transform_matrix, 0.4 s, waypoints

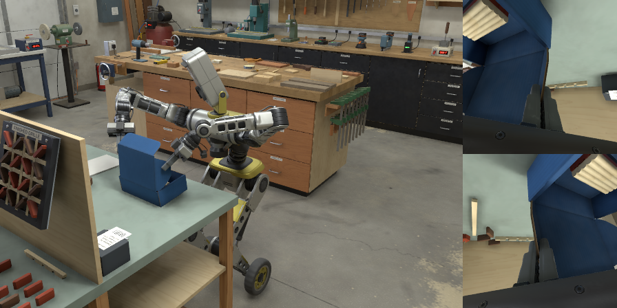R 527 -134 977, 55 47 -69, -66 75 -1, 2. L 531 133 976, 54 -48 -69, 68 73 1, 2. Base. Camera 1608 1256 1650, -74 -56 -37, -60 80 1
right matrix: -0.514 -0.659 0.549 0.527 -0.458 0.752 0.474 -0.134 -0.725 -0.008 -0.689 0.977; gripper: 0.002
left matrix: -0.503 0.679 0.535 0.531 0.478 0.734 -0.482 0.133 -0.720 0.013 -0.694 0.976; gripper: 0.002
base: 0.000 0.000 0.000

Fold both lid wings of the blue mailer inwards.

right matrix: -0.698 -0.215 0.683 0.520 -0.153 0.977 0.152 -0.114 -0.699 0.002 -0.715 0.967; gripper: 0.000
left matrix: -0.692 0.243 0.679 0.523 0.175 0.970 -0.169 0.113 -0.700 0.002 -0.714 0.966; gripper: 0.000
